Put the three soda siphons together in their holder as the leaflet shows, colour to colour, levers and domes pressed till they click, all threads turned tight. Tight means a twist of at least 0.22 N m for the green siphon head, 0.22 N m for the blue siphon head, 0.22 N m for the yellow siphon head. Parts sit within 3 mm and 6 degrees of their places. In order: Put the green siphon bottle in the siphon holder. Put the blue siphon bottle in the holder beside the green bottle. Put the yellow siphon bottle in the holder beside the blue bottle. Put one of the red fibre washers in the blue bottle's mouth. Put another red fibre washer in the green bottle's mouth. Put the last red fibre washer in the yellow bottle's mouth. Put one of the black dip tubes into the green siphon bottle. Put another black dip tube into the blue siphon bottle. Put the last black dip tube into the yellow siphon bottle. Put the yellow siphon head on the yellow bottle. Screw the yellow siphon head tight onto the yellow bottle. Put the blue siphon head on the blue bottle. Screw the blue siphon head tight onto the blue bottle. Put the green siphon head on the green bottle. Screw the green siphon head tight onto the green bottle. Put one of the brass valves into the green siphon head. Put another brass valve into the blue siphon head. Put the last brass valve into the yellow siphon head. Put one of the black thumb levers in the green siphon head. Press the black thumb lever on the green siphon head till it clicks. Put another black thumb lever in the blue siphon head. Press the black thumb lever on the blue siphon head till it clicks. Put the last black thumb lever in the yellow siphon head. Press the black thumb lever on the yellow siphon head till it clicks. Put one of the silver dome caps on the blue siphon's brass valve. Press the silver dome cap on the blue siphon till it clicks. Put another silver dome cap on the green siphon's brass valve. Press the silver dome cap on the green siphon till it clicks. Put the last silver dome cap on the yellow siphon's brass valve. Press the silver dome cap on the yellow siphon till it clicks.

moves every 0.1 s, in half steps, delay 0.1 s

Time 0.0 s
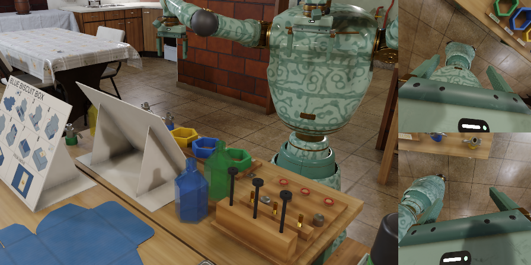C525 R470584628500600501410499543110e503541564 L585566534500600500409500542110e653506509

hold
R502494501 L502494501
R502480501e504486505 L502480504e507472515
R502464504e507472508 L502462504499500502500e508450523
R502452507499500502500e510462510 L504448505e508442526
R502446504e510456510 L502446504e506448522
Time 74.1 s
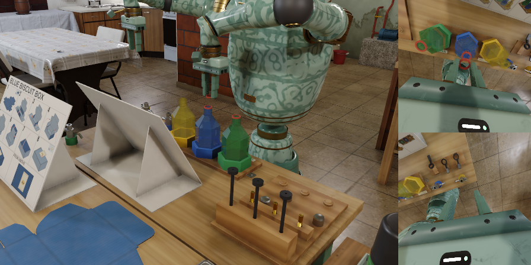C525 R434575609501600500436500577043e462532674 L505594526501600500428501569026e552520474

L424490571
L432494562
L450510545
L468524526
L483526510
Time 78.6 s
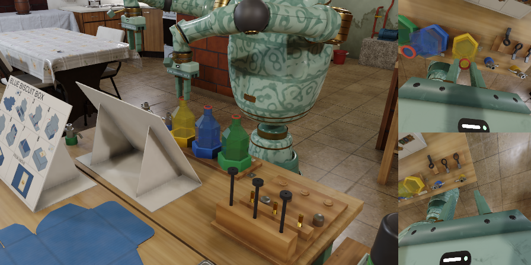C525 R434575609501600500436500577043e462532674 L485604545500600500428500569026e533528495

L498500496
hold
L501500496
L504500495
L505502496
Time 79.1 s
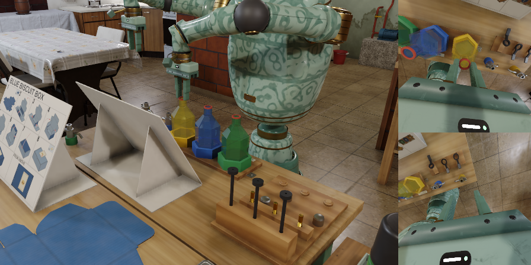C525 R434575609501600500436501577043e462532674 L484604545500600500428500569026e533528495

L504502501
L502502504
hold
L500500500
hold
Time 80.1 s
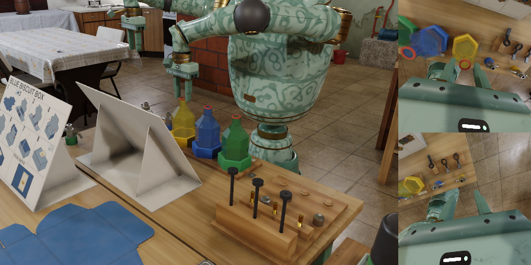C525 R434575609501600500436500577043e462532674 L485604545500600500428500569042e533528494

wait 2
L502480497
L507464488
L516464465
L524476440500500500497
L530486418
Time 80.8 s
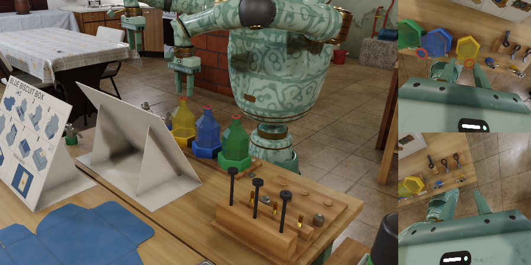C525 R434575609501600500436501577043e462532674 L487598540500600500428500569039e536524491

L534494406
L538498401
L538500401
L538498401
L538498401
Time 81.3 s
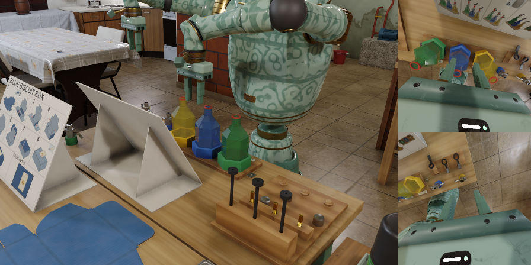C525 R434575609501600500436501577043e462532674 L496597514500600500428500569039e551523474

L538498401
L538498401
L536498400
L538498401
L538498401
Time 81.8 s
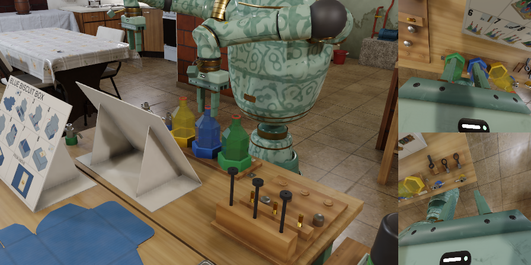C525 R434575609501600500436501577043e462532674 L506597487500600500428500569039e571526462

L538498401499500502500
L536498403
L538498401
L535498402
L536498400
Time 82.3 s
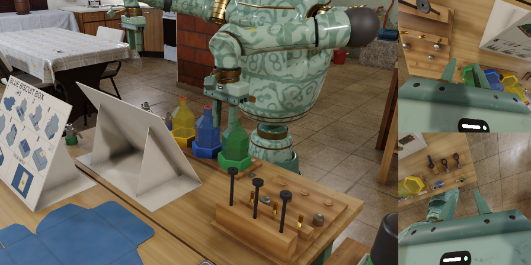C525 R434575609501600500436501577043e462532674 L516596460499600500428499569039e587529456

L536498403
L536498403
L536498400
L536498400
L533500410
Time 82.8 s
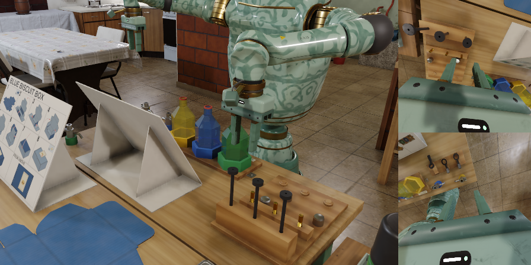C525 R434575609501600500436501577043e462532674 L525596436499600501428499569039e595532455

L529504420
L521518444
L511530468
L503526485
L501516496
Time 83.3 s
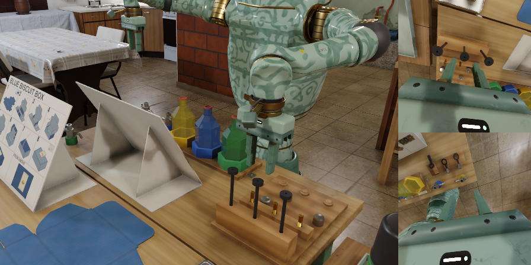C525 R434575609501600500436500577043e462532674 L532601417500600501428499569039e594536455

hold
hold
L500500500
hold
hold
hold
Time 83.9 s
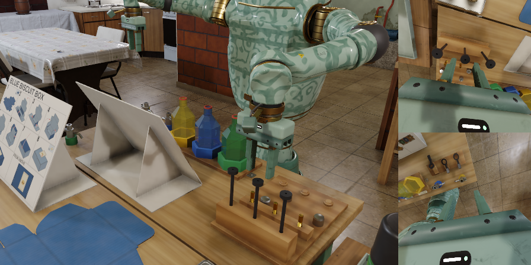C525 R434575609501600500436500577043e462532674 L532602417500600500428500569039e594537455

L499508502
L497518500
L497522498
L498520499
L499516502
L500510500
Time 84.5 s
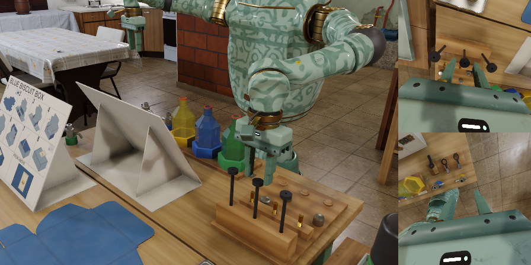C525 R434575609501600500436500577043e462532674 L531607417500600500428500569039e592540455

L500506500
hold
hold
L502500501500500500461
hold
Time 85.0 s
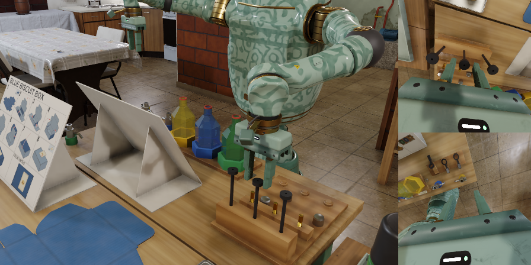C525 R434575609501600500436500577043e462532674 L531608417500600500428500569039e592540455

hold
hold
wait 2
L502476501
L502450501
L502422501
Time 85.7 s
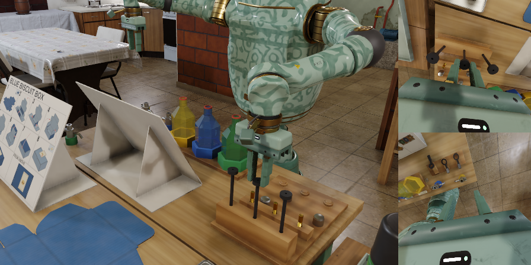C525 R434575609501600500436500577043e462532674 L531607417500600500428500569023e592540455

L500404503
L500404510e505452504
L501416523
L499440552
L498458580
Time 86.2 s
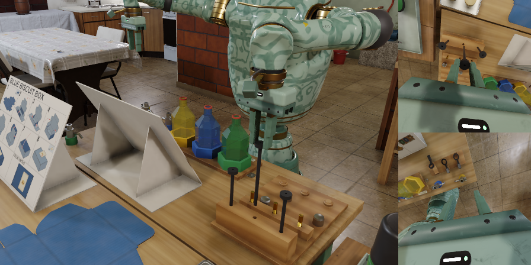C525 R434575609501600500436500577043e462532674 L531584419499600500428500569023e595529456

L498468598
L498472605501500498500
L495474608
L495474608
L495474608
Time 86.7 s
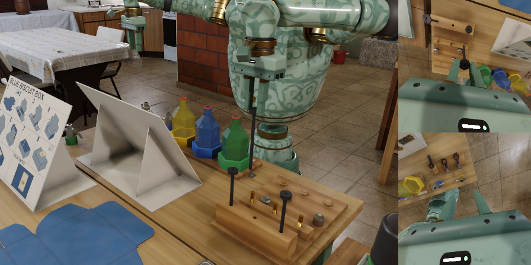C525 R434575609501600500436500577043e462532674 L530574444500600499428501569023e602523456

L497474609
L496474611
L495474608
L494472610
L497472609
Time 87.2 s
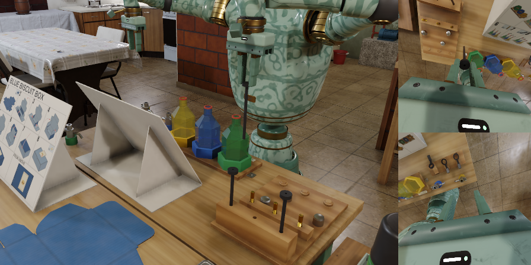C525 R434575609501600500436500577043e462532674 L529567472500600499428501569023e600515458

L497474606
L496478601
L496486584
L497498562
L499504539
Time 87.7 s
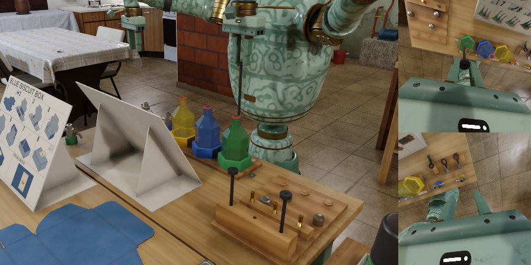C525 R434575609501600500436500577043e462532674 L528561498500600499428501569023e591504463

L499506519
L500504507
L500502503
hold
hold
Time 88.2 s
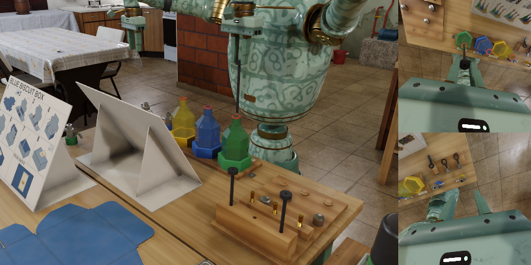C525 R434575609501600500436500577043e462532674 L527562504500600500428500569023e588503464

hold
L500502500
L500506500
L501508498
L501510498
L500510500502500501500
L500510500
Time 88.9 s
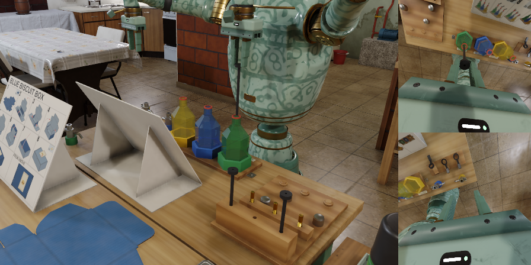C525 R434575609501600500436500577043e462532674 L527565504500600500428500569023e588505464

L500508500
L500508500
L500510500
L502510501
L502506501
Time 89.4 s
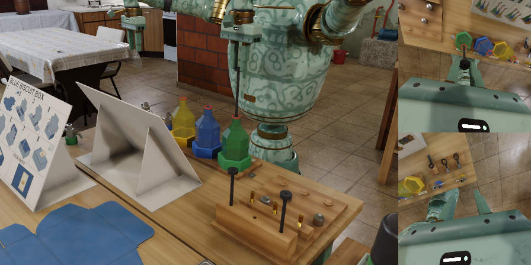C525 R434575609501600500436500577043e462532674 L527567503499600501428499569023e588506463

hold
hold
L501520498
L501542498
L501568498
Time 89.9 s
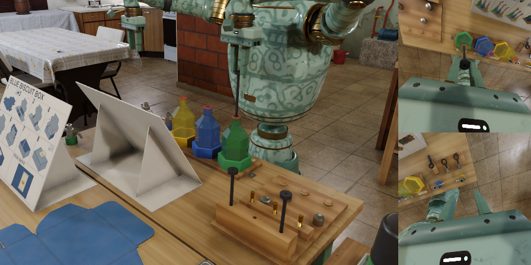C525 R434575609501600500436500577043e462532674 L527571503500600501428499569023e587508462

L501586498
L502592501
L500588500
L500570500
L502550501
